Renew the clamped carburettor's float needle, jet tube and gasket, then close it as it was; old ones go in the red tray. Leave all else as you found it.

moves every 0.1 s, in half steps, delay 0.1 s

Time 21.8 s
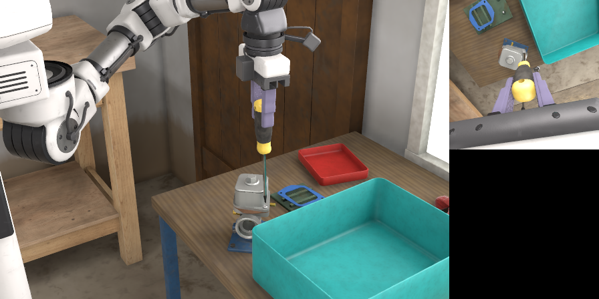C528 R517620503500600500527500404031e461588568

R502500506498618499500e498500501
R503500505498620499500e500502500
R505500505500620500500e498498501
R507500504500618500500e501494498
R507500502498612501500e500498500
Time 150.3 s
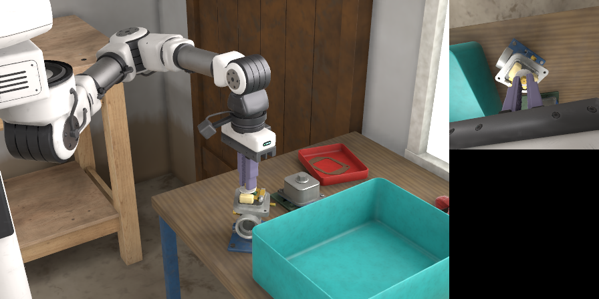C528 R510660514500600501432499573010e449610579

R500500500500384500500
R500500500502384499500
R500500500502384499500
R500500500500384500500
R500500500500384500500
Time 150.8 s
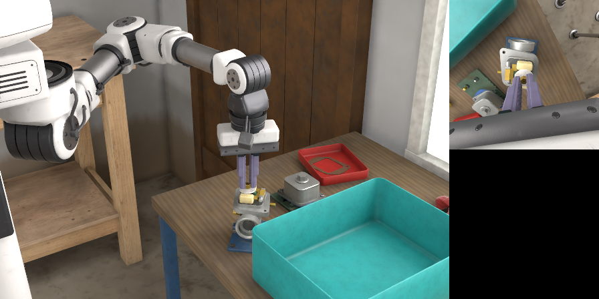C528 R510660514499600500404500473010e448605578

R500500500502384499500e497478497
R500500500502384499500
R500500500500384500500
R500500500500384500500
R500500500502384501500
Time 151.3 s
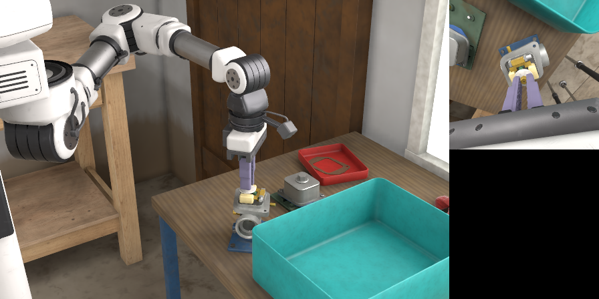C528 R510660514500600499479499402010e446598578

R501500502502384501500
R501500502502384499500
R501500502502384499500e494474493
R501500502502384499500e499506502
R501500502502384499500
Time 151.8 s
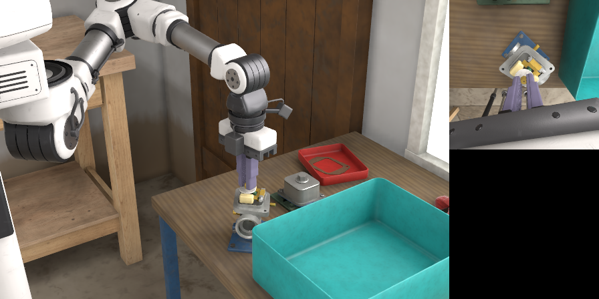C528 R510660513500600499577499436010e445589575

R501500502502384499500e498480494
R501500502502384501500
R501500504501398502500
R501500504500440500500
hold
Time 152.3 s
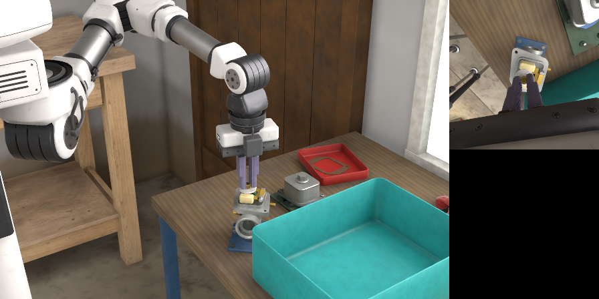C528 R510660513500600499594500535010e445584574

hold
R500500500500500500500
hold
hold
hold
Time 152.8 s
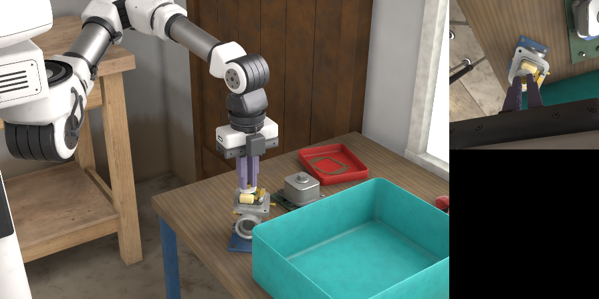C528 R510660513501600499590500543010e444583574

hold
R501500502500500500507
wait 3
R500500500
hold
R500500500502528499500
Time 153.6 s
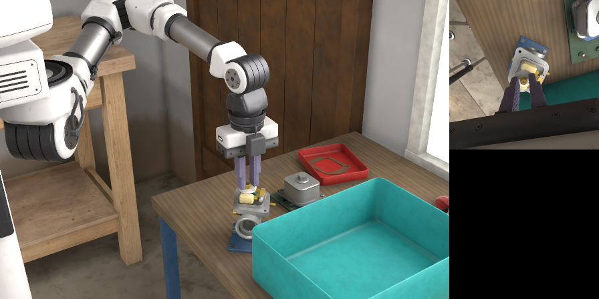C528 R510660514501600499590500543017e444583574

R500500500502574499500
R500502500500606500500
R500502500498614501500
R500500500498616501500
R500500500500616500500
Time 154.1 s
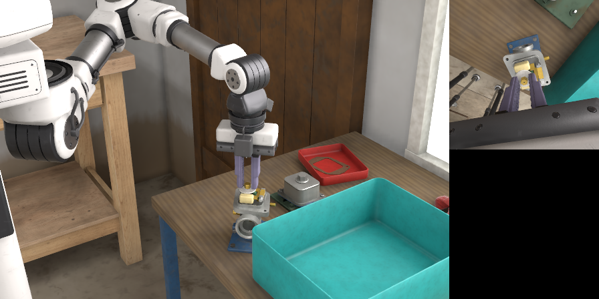C528 R510660514500600499594499466017e445589576

R500500500500616500500e505538511
R498500501498616501500
R500500500498616499500
R499500498499616498500
R499500498500616500500
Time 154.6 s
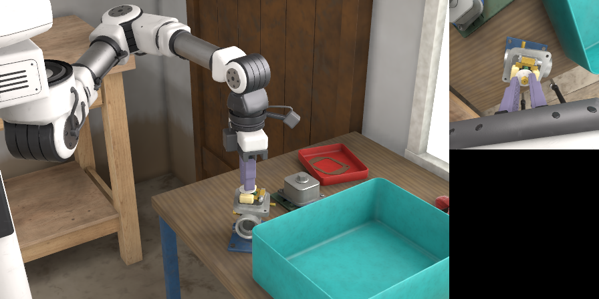C528 R510660514500600499513499401017e446599578

R500500500500616500500
R501500502498616501500
R500500500498616501500
R502500499500616500500
R500500500500616500500e505528503
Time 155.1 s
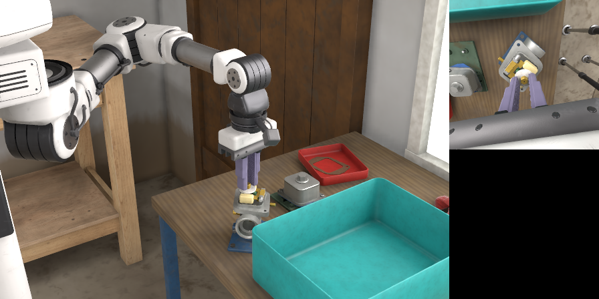C528 R510660514499600500418499442017e448605579

R500500500498616501500
R500500500498616501500
R500500500500616500500
R500500500500616500500
R502500499498616501500
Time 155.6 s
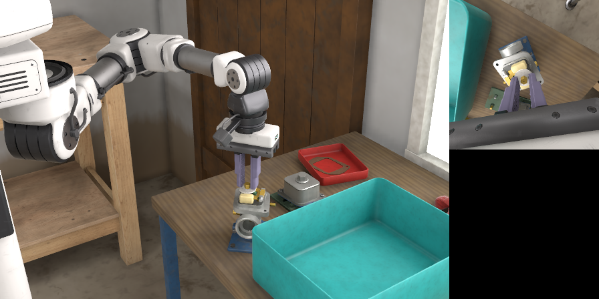C528 R510660514500600501411499546017e449612579

R500500500498616501500
R500502500500616500500e496484501
R500500500499616498500
R500500500500590500500
R500500500498544501500
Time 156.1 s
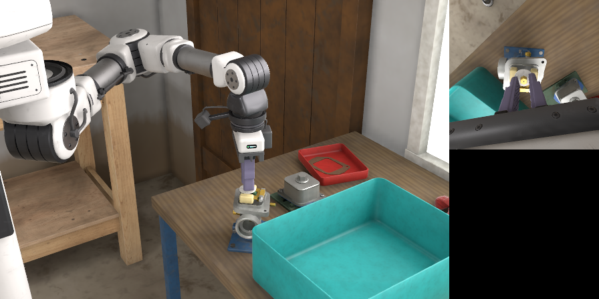C528 R510660514501600501497499600017e449612579

hold
R500500500500500500500
hold
R500500500500500500491
hold
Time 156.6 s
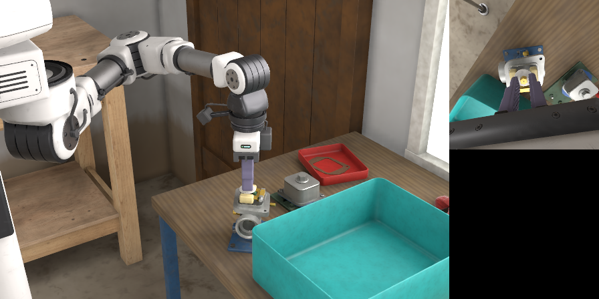C528 R510660514500600500508500600017e449613579

hold
hold
hold
hold
R500500500502474499500
R500500500502428499500
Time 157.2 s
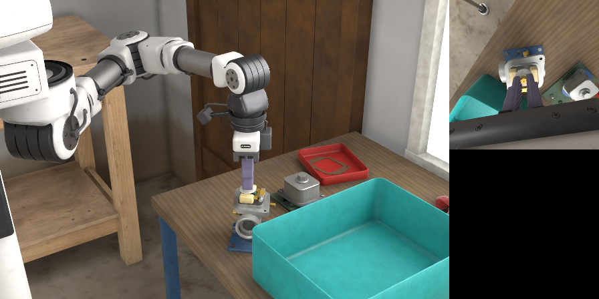C528 R510660514501600500506500600010e449613579

R500500500500396500500
R500500500500384500500
R500500500501384502500
R498500501501384502500
R500500500502384499500
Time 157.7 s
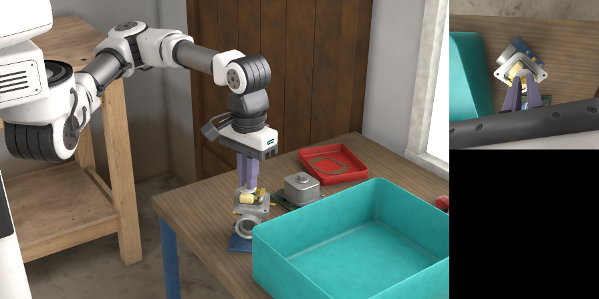C528 R510660514500600500420499561010e448608579

R500500500502384499500
R500500500500384500500
R500500500500384500500
R500500500502384499500
R500500500502384501500e497476497
